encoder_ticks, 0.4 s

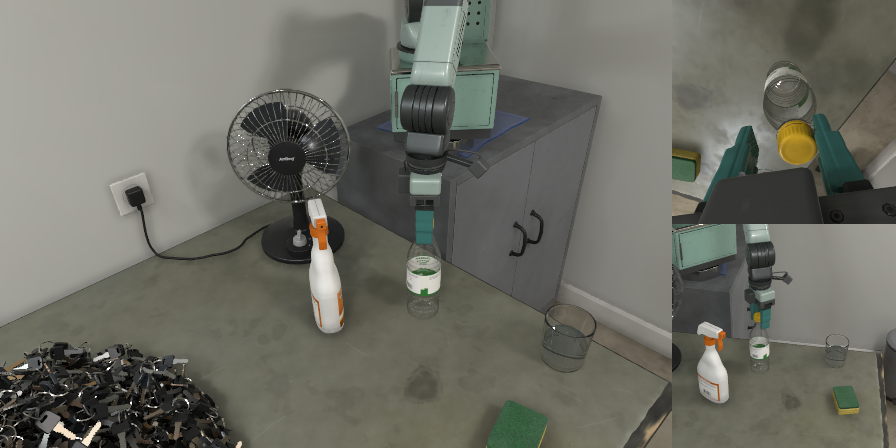R joints -4 57 -13 89 19 36 77, 538 -73 204, 0 0 -100, -100 9 -1, 52. Camera 1292 -132 716, -83 -11 -55, -8 99 -8
1997,2697,1895,3065,2267,2453,2920,52

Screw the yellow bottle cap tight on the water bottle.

1991,2657,1884,3076,2260,2482,2924,52
